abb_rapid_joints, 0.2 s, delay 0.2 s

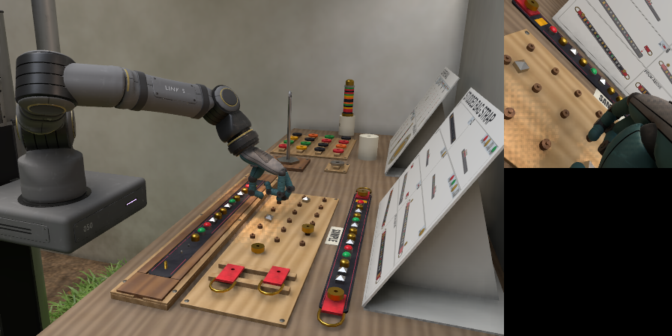R joints 52 65 86 113 -104 62 74, 530 79 817, -1 0 -100, 100 -6 -1, 16, tips 14 19 91, 14 59 91, 5 37 62. Torso joints 433. Base. Camera 778 -741 1140, -32 91 -28, 94 33 1
MoveAbsJ [52.3,64.8,85.8,112.7,-103.9,62.2,73.5], vmax, fine, tool0;
g_MoveTo 16.1;
Set_thumb [14.3,19.3,90.8];
Set_index [14.0,59.0,91.3];
Set_middle [5.3,36.9,61.8];
Set_torso [432.6];
Set_base [0.0,0.0,0.0];

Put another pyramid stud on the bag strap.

MoveAbsJ [27.5,68.4,79.3,91.5,-104.5,66.9,76.5], vmax, fine, tool0;
g_MoveTo 16.3;
Set_thumb [14.3,19.2,90.8];
Set_index [13.6,59.0,91.2];
Set_middle [5.3,36.9,61.9];
Set_base [-0.1,0.0,0.0];
